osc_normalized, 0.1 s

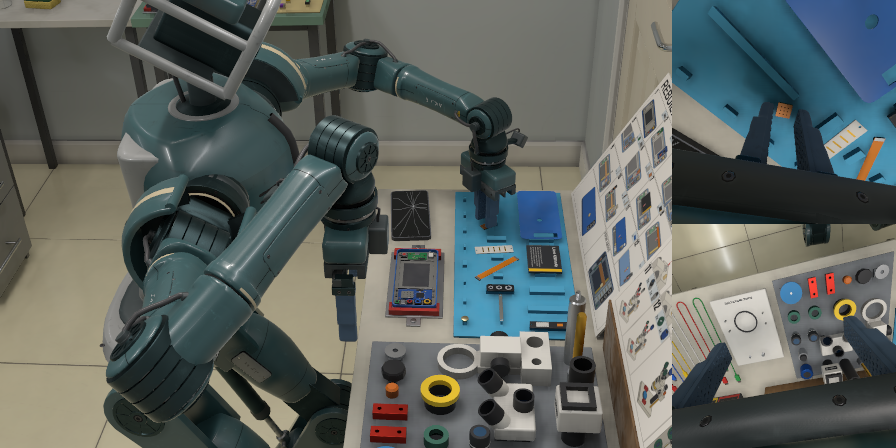R 270 -306 327, 0 0 -100, -1 100 0, 110. L 444 302 29, 0 0 -100, 56 -83 0, 22. Base. Camera 397 -1193 1061, -13 81 -57, 99 11 -6

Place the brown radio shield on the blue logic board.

[0.000, 0.000, 0.000, 0.000, 0.000, 0.000, -1.00, 0.000, 0.000, -0.019, 0.000, 0.000, 0.000, 0.60, 0.000, 0.000, 0.000]
